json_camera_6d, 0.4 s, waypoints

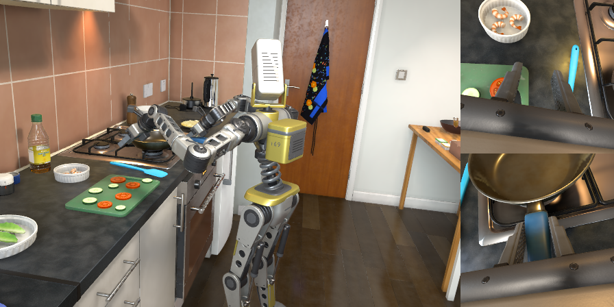R -221 -72 1974, -77 55 33, 20 -27 94, 33. L -433 -46 1660, -72 53 45, 37 -25 89, 42. Base. Camera 618, 6 -96 -29
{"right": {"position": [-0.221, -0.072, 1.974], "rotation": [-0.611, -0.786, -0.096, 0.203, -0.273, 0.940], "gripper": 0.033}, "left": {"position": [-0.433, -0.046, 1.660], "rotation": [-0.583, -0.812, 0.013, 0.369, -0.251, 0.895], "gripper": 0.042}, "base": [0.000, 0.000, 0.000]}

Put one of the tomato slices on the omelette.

{"right": {"position": [-0.220, -0.067, 1.976], "rotation": [-0.636, -0.768, -0.078, 0.207, -0.268, 0.941], "gripper": 0.067}, "left": {"position": [-0.433, -0.046, 1.660], "rotation": [-0.583, -0.812, 0.013, 0.370, -0.251, 0.895], "gripper": 0.042}, "base": [0.000, 0.000, 0.000]}
